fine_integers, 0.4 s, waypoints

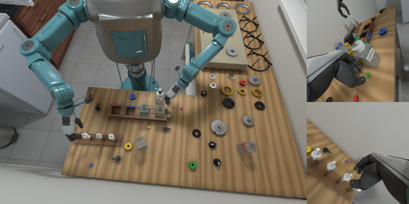R 637 -263 166, 0 0 -100, 99 -16 0, 30, tips 15 24 124, 24 69 125, 6 69 125. L 446 222 67, -1 0 -100, -64 77 1, 24, tips 15 -28 124, 23 -66 126, 6 -66 125. Base. Camera 848 79 893, -43 4 -90, 8 100 1
63700,-26258,16640,-23948,-20317,71,2980,1517,2428,12439,2369,6916,12526,622,6902,12487,44647,22182,6709,10659,-29498,-71,2351,1485,-2769,12396,2344,-6614,12559,627,-6625,12516,0,0,0

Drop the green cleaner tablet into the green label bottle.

63706,-26268,16619,-23944,-20317,69,3010,1518,2396,12445,2378,6881,12535,620,6869,12508,45124,21414,2951,11427,-29208,-69,2014,1485,-2969,12396,2345,-6315,12559,627,-6326,12517,1,1,0
